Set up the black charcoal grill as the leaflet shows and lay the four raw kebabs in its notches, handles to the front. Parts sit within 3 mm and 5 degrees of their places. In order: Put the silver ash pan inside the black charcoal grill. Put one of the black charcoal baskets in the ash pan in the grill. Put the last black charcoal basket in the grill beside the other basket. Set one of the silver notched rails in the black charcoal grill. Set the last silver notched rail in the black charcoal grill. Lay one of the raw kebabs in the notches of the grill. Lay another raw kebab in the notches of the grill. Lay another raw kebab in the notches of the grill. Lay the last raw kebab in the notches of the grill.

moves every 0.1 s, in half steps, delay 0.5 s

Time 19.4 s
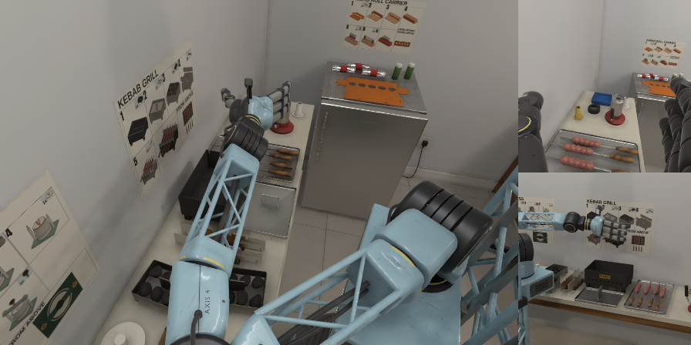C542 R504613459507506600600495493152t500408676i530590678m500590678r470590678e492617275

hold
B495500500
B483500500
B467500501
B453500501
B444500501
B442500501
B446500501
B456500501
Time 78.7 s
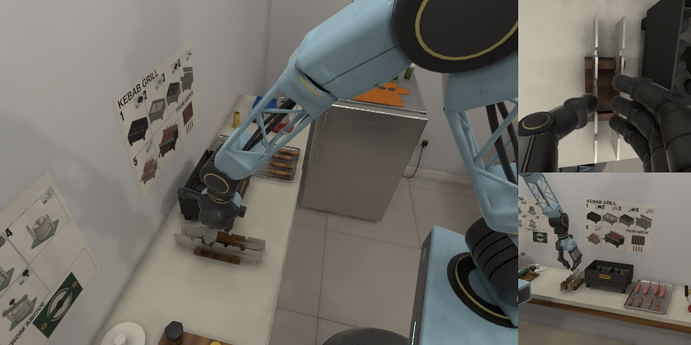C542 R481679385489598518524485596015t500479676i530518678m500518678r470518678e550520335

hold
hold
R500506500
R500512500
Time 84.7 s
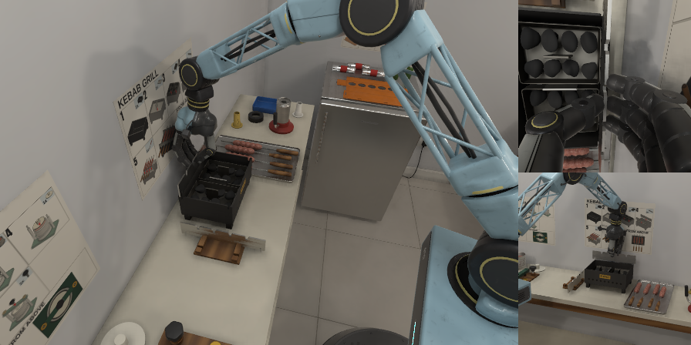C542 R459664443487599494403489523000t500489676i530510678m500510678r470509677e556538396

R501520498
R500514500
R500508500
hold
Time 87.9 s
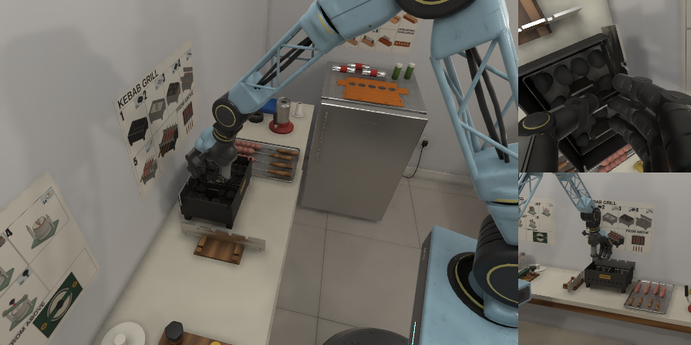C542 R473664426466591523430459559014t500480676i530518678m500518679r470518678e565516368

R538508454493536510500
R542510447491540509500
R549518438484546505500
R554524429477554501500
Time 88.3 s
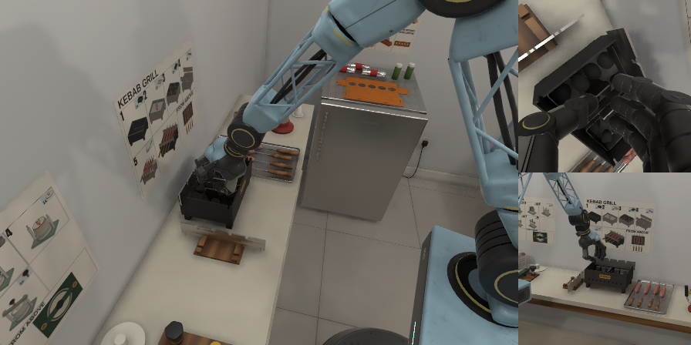C542 R479665419463588530446453570014t500480676i530518678m500518679r470518678e565513356

R554534432471560496500e498500470
R550540436467558489500e491504495
R541548449465554484500
R532552461467550480500
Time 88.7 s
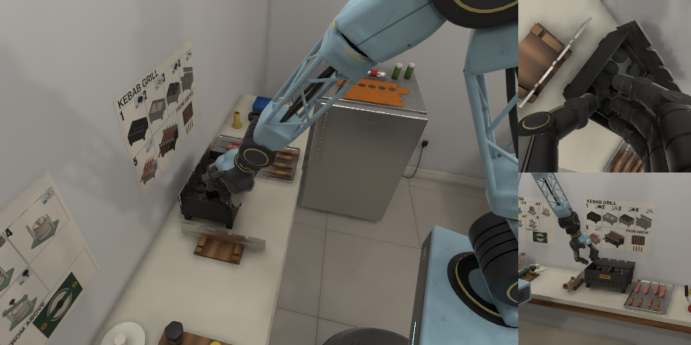C542 R487666409466588534470456584014t500480676i530518678m500518679r470518678e564511341

R520546475474538484500
R508532484483522489500
R503516495490510493500
hold
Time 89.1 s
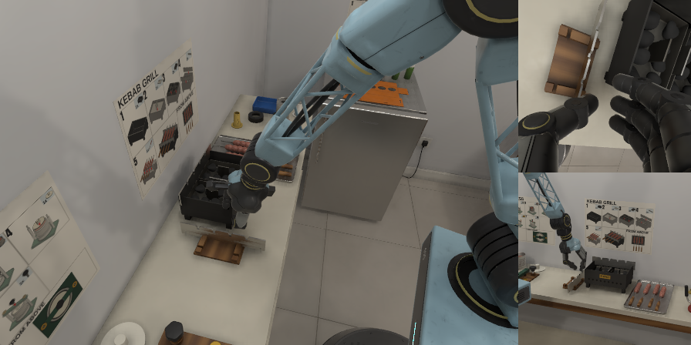C542 R497674396482595525505476597014t500480676i530518678m500518679r470518678e562512338

hold
hold
R501506503499500502500
R499514502
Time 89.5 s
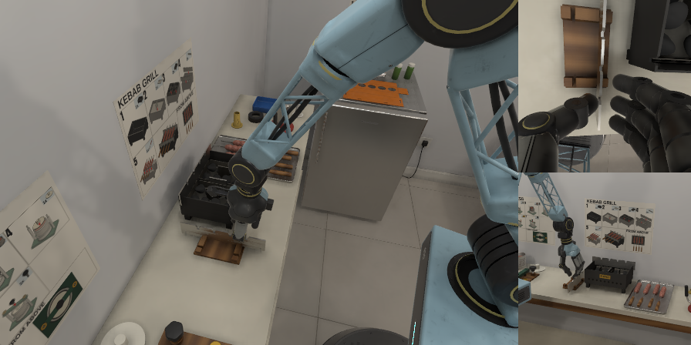C542 R500681392494599515522487597014t500480676i530518678m500518679r470518678e556516342

R501526503
R500532500
R502536501
R502534501
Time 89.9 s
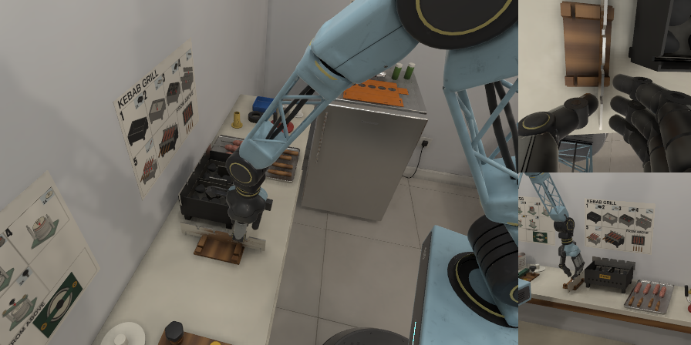C542 R500682392495599514522487597014t500480676i530518678m500518679r470518678e556516342

R500524500
R500514500
hold
hold
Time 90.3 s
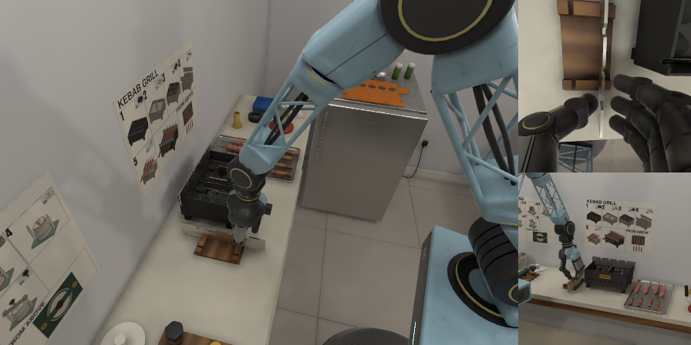C542 R501688392495599514523488597014t500480676i530518678m500518679r470518678e552519345

hold
Rt500503500i500496500m500495499r500497500
Rt500505500i500494500m500494499r500495500
Rm500494500
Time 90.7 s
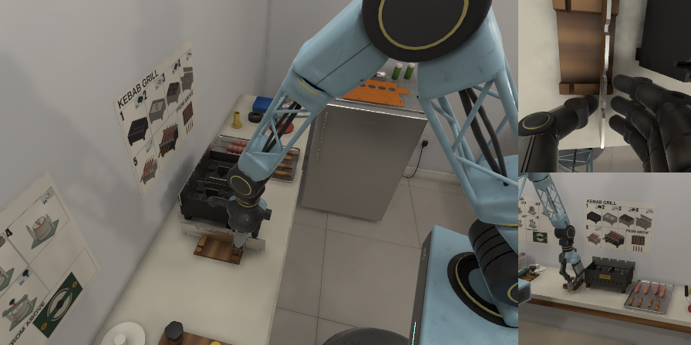C542 R501691392495599514523488597014t500480676i530518678m500518679r470518678e549521346

Rt500505500i500494500m500495500r500495500
Rt500505500i500494500m500495500r500495500
Rt500505500i500494500m500495500r500495500
Rt500499500i500499500m500499500r500495500
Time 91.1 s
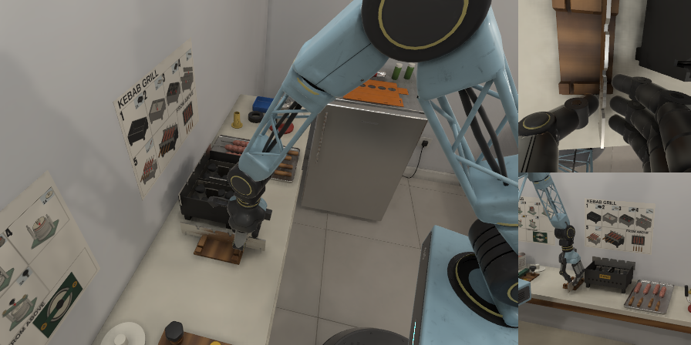C542 R501691392495599514523488597009t500482676i530515678m500514678r470516678e549521346

Rt500509496i500495497m500495498r500497498
Rt500518491i500491495m500491495r500493496
Rt500525487i500487494m500488494r500490495
Rt500523488
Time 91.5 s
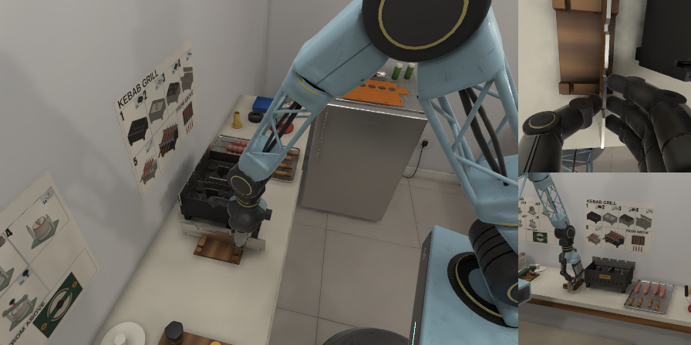C542 R501691392494599514523488597001t500486676i530510679m500510679r470510678e549521346

R500498500m500488495
R500492500
R500486500
R500474500
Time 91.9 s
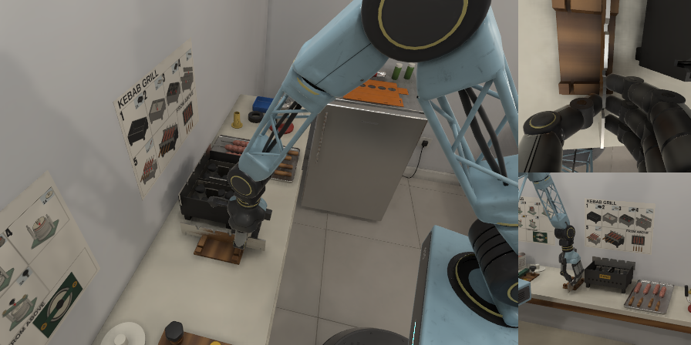C542 R501691392495599514523488597000t500487675i530509678m500509678r470509677e549521346

R499460502499496502500
R500442504499484502500
R501424512500472500500
R501416523502460501500
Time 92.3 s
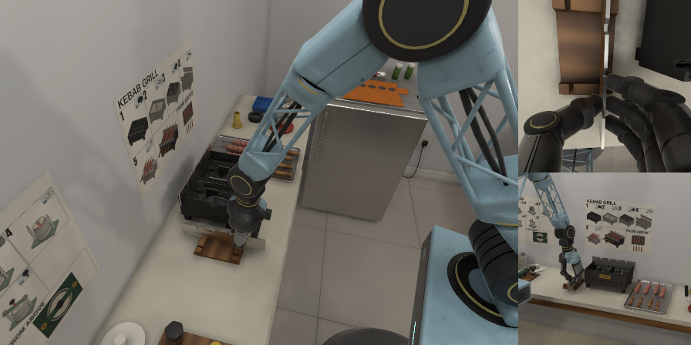C542 R501690392495599514523488597000t500487675i530509678m500509678r470509677e550521345

R500416534502450501500
R501428550500446500500i500491496m500485493
R499438561497446501500
R500450568497448501500t500519491i500493497m500481491
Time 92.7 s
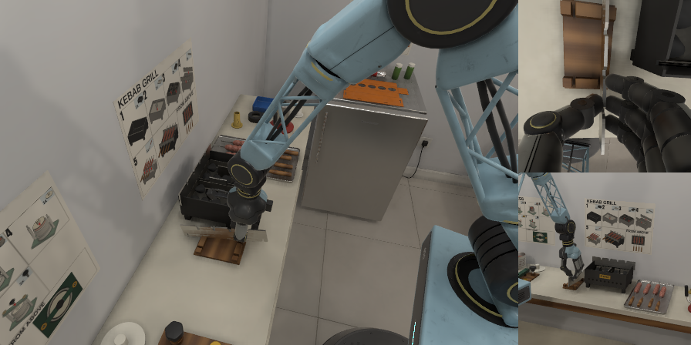C542 R501680393493599513513488598000t500488675i530509678m500509678r470508677e558515345

R499460574500450500500
R497470578500450500500t500516492m500477490
R494480583500450500500
R497486591499448502500
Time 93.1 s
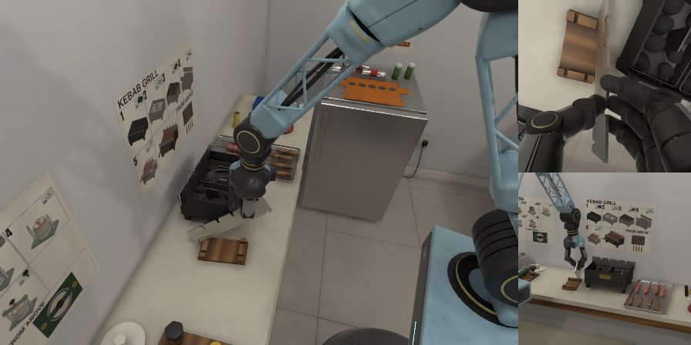C542 R500665402489599510478488597000t500492674i530499674m500513680r470506676e572508353

R499492597499446502500m500476488r500491496e517524584
R497498600499444502500e514530589
R495504604502442501500t500514493r500485493e509536589
R494508601502444501500
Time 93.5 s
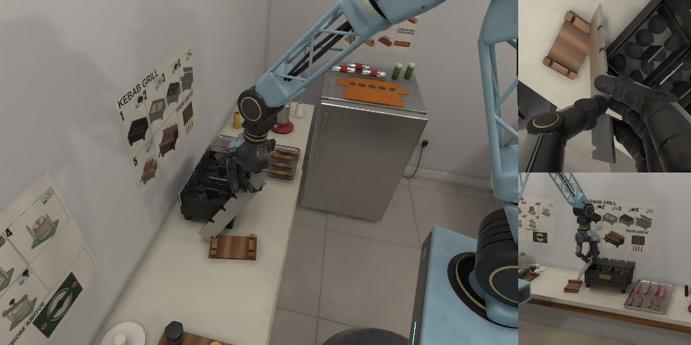C542 R500659416487599505445489583000t500493673i530496673m500514680r470507677e577509365

R494512592502450501500
R495510577501458503500
R497508553501468503500t500513494r500489495
R498504533501480503500
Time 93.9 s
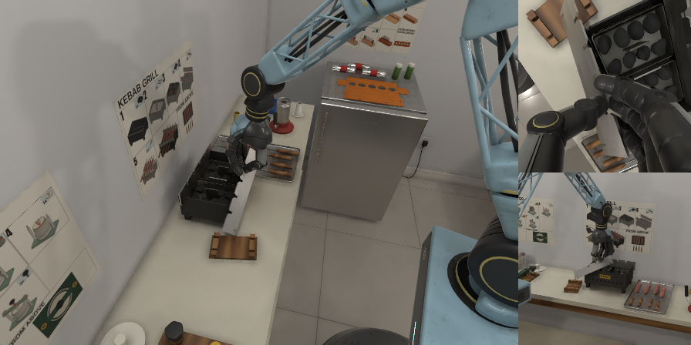C542 R500658435486599498417489555000t500493673i530496673m500514680r470512679e579514382

R499502515m500475487
hold
hold
R502500501
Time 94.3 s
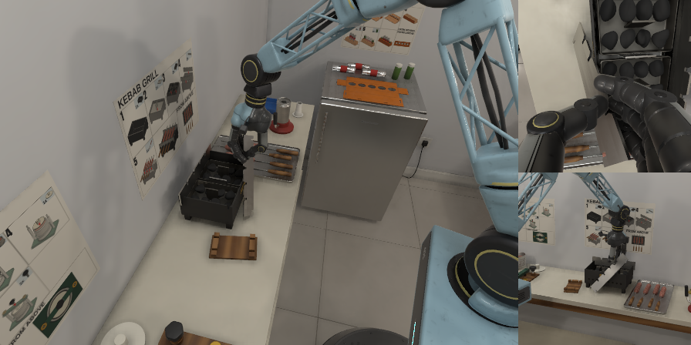C542 R499661451487599494404489527000t500493673i530496673m500513680r470508677e580522395

R507500504503500504500
R516502508503500506500
R522502509503502506500
R527504514504502509500t500512495m500474486
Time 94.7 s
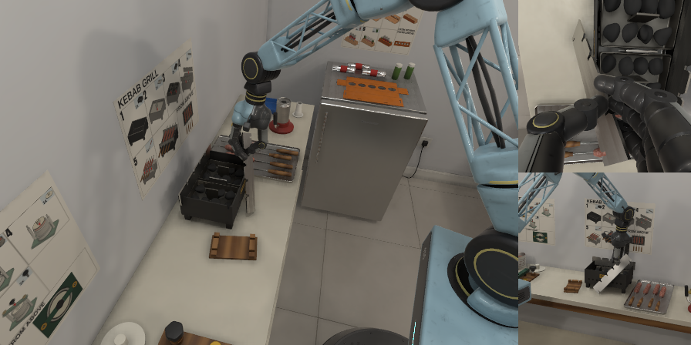C542 R499661453486599493403488523000t500493673i530496673m500513680r470508678e580523397

R529506513503500511500
R533506515503500511500
R533510515504502509500
R528512515506502510500
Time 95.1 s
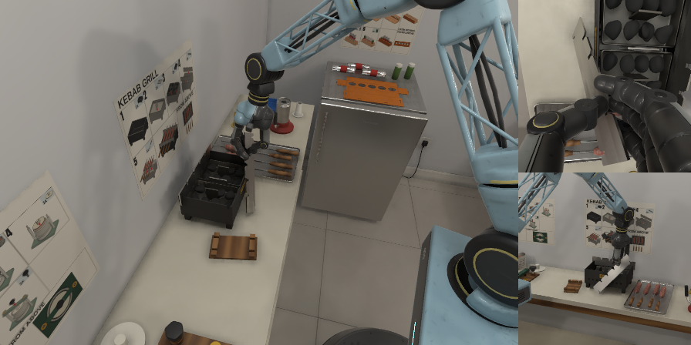C542 R502662454484599495404485523000t500493673i530496673m500514680r470508677e583522398

R529512513506500510500
R529512513504500509500t500511495m500473485
R527514512504500509500
R527516512506502510500
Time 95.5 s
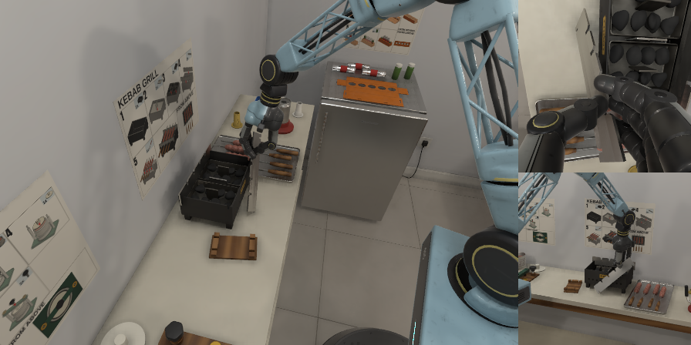C542 R507663457477597497405478523000t500493673i530496673m500514680r470508678e589521399

R529516513506502510500
R527516514504502509500
R521520516
R517520516501500503500
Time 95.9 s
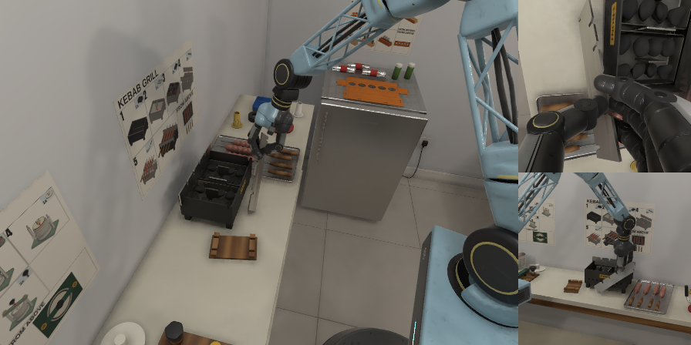C542 R513665460471596500407472523000t500493673i530496673m500513680r470508678e595520402

R513518514501500503500
R510512510
R507508508
Rt500512496m500473486
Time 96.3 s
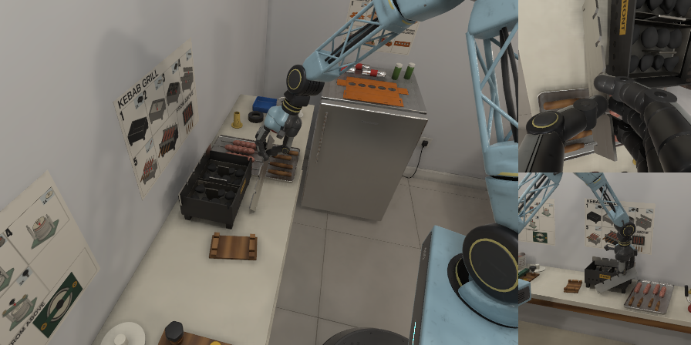C542 R518669463466594502409466523000t500492673i530496673m500513679r470508678e601521405

R499500502503502499500
hold
hold
hold
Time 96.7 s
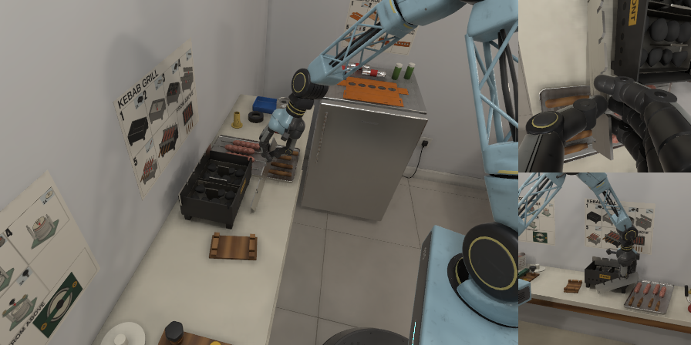C542 R520672465465594502409465523000t500492673i530496673m500513679r470508678e603523408

R499502497499502502500
R499506493498502504500
R498512487495502504500
R498516483491502504500
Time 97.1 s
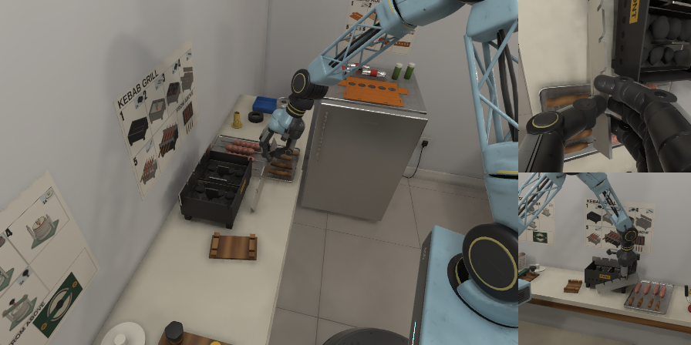C542 R520672466465594502409466523000t500491674i530496673m500512679r470508678e603523408

R496520478487502507500
R496522478486502509500
R496522478486502509500
R496520478487502507500m500474485r500492496
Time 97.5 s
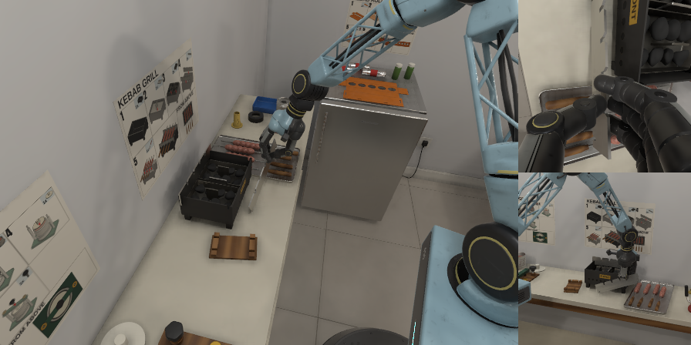C542 R520673464464593501410465525000t500491674i530496673m500512679r470508678e604524410

R495522475487502507500
R495522475487502507500
R497524476487504507500
R499522477487504507500
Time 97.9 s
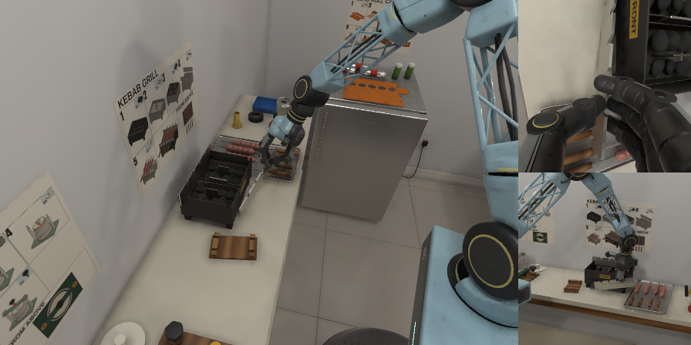C542 R519677460459591493412463529000t500490675i530496673m500511679r470506677e608528416

R503522477487506507500
R508520477489508508500
R512520477489510508500
R516518479491512509500
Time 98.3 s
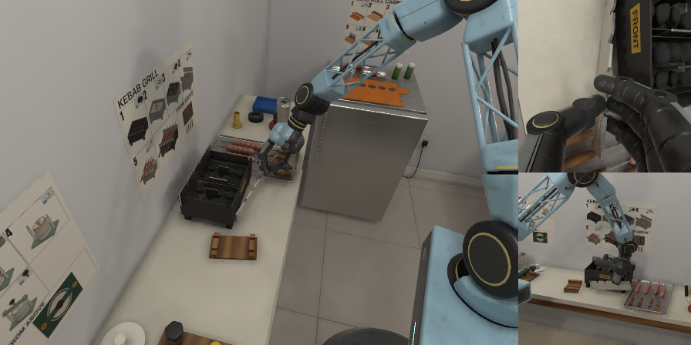C542 R518682455455588485414462534000t500490675i530496673m500511678r470506677e611533421

R522518484492514507500
R525516486492516507500
R526514489492518507500t500514494r500493497
R526514489494516508500
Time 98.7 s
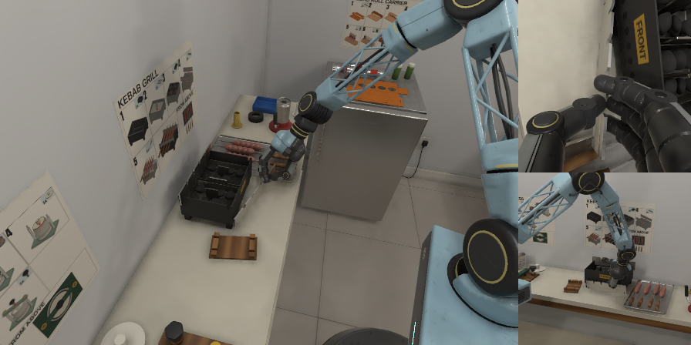C542 R519686450450584480418461541000t500490675i530496673m500511678r470506677e617538427

R523514492494512506500
R516512495495510504500
R509512500495506504500
R504510500495502504500
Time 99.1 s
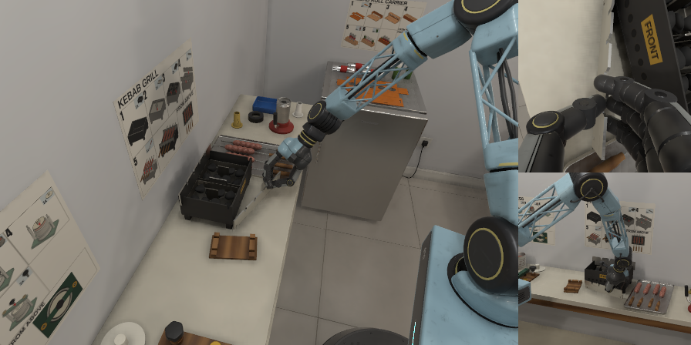C542 R523690447444581481424460552000t500490675i530496673m500511678r470507677e627542430

R504506502496500503500
R502504501
hold
hold
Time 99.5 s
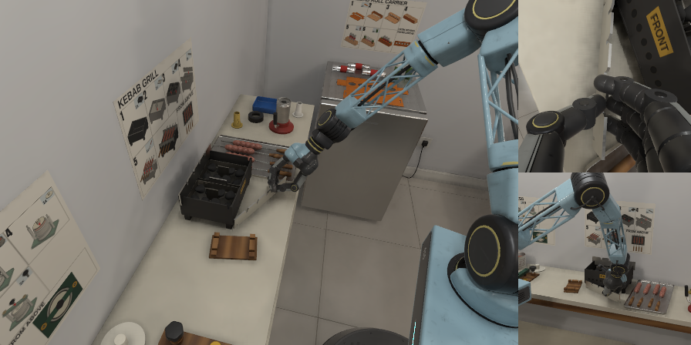C542 R527693446440578482429459558000t500490675i530496673m500511678r470507677e635547433

Rt500507497m500487494r500496499
R500502500t500501500m500499500r500499500
Rt500499500i500501500m500501500r500501500
Rt500499500
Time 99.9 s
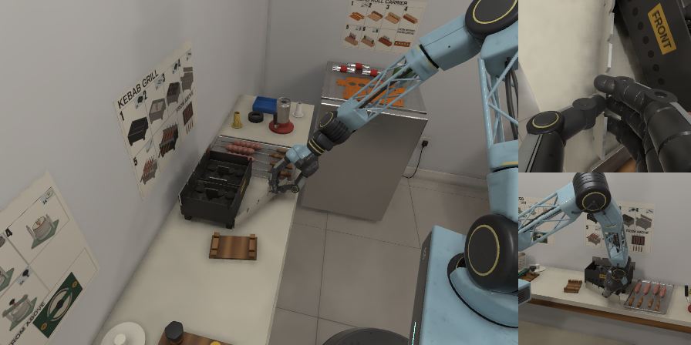C542 R527693446439577481430460559000t500490675i530496673m500511678r470507677e636549435

Rt500499499i500502500m500500499r500501499
Rt500499499i500502500m500500499
Rt500495500i500506501m500504499r500505500
Rt500491500i500514503m500506499r500507500
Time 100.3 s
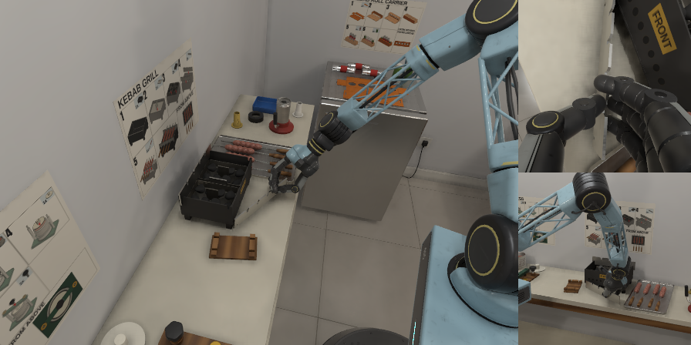C542 R527693446439577481430459559001t500489675i530496673m500513679r470508678e636549435

Rt500492501i500516504m500505500r500507501
Rt500496501i500513504m500501500
Ri500509503
hold
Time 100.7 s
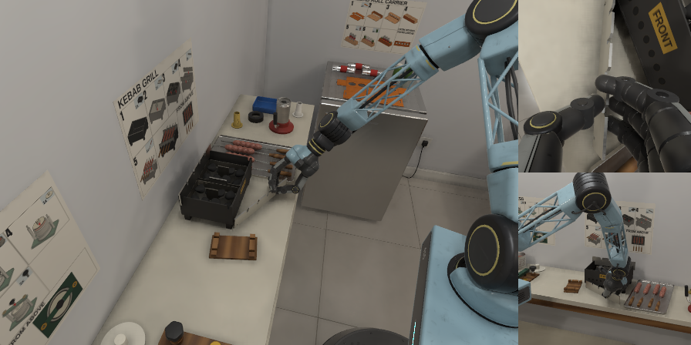C542 R527694446439577481430459559004t500487675i530499673m500514678r470510677e636549435

Rt500501500m500499500
hold
hold
R496500498499500497500
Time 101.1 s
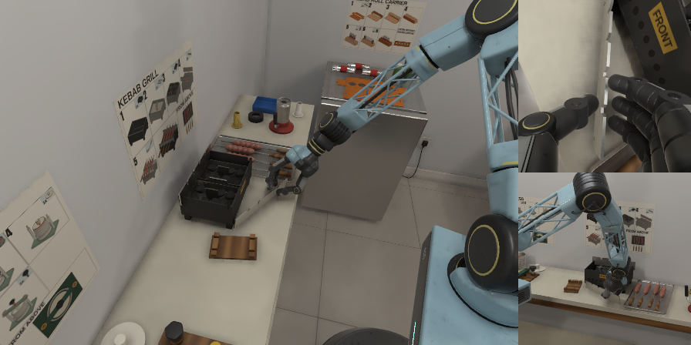C542 R527694446439577481430460559015t500480676i530515677m500518678r470516678e636549435

R494500494500502496500
R487500491505504491500t500501499
R486502488507506488500
R480500483507506486500
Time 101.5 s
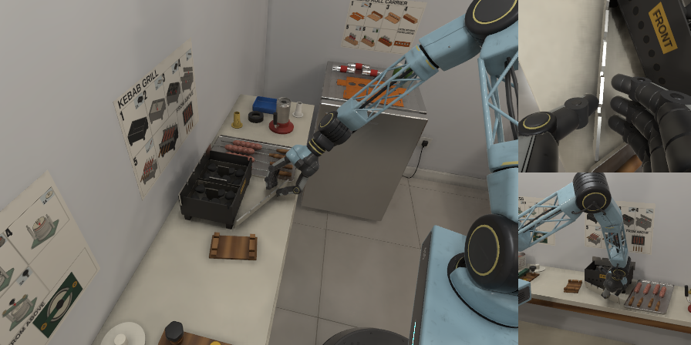C542 R527694446439577481430460559014t500480676i530517678m500517678r470516678e636549435

R481500481508508484500
R481498481509508482500
R480498478509508482500t500500501
R480500478509506482500
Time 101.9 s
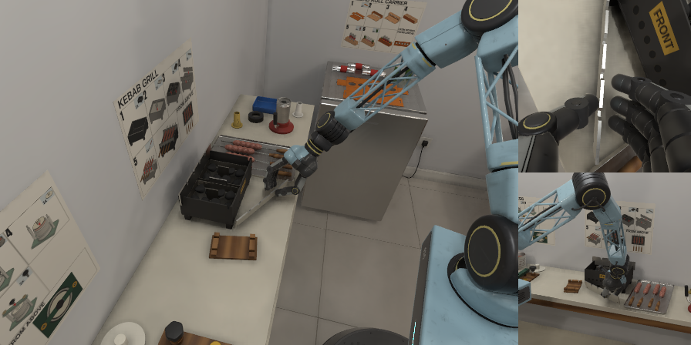C542 R525694445443581484429462559013t500481676i530517678m500517678r470516678e629545432

R481500481509506482500
R482498483509508482500
R481498481509508482500
R483496480509506482500e411470433
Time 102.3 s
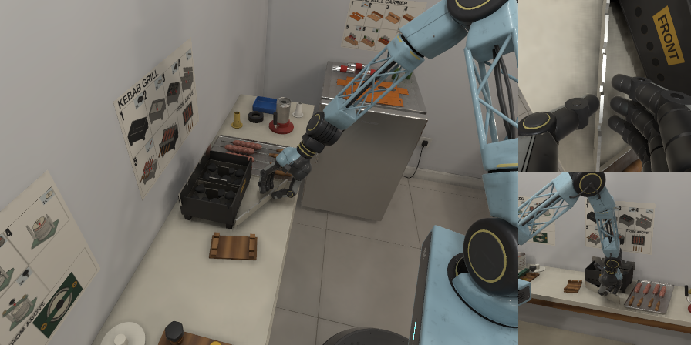C542 R522694441452587491428467561013t500481675i530517678m500517678r470516678e614536424

R484498483508506484500
R486498484508506484500
R484498483507506486500
R484496483509506487500
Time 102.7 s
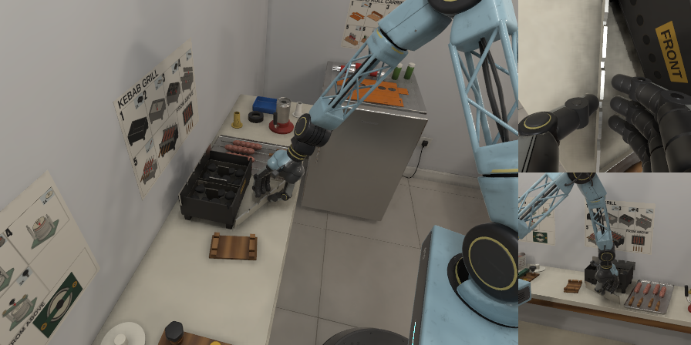C542 R519694438462592498428471563013t500481676i530517678m500517678r470516678e596529413

R491496491507504490500
R494496494504502493500
hold
hold
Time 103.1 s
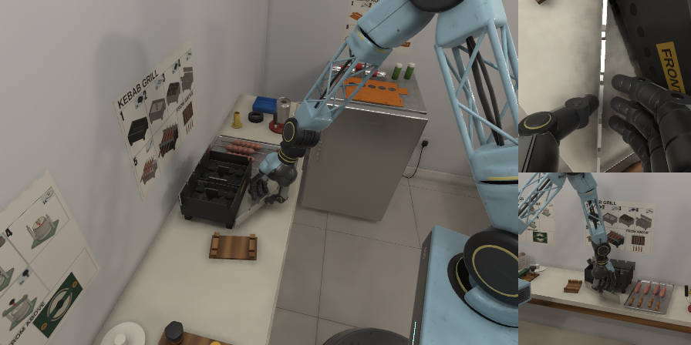C542 R516694435471596505428475564013t500481676i530517678m500517678r470516678e581525400

hold
hold
hold
R501502498
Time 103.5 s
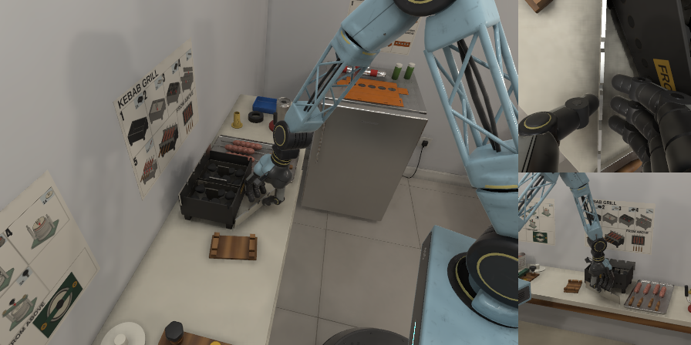C542 R514693433476597508428477565013t500481676i530517678m500517678r470516678e573523392

hold
hold
hold
hold
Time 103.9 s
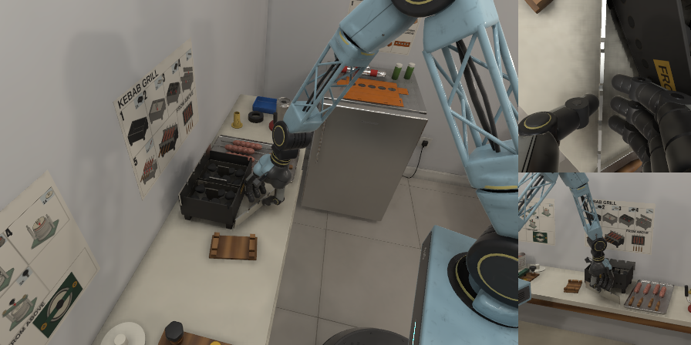C542 R514693433476597508428477565013t500481676i530517678m500517678r470516678e573523392

hold
R501500498t500503499i500499500m500499500r500499500
Rt500506499i500495500m500495500r500496500
Rt500506500
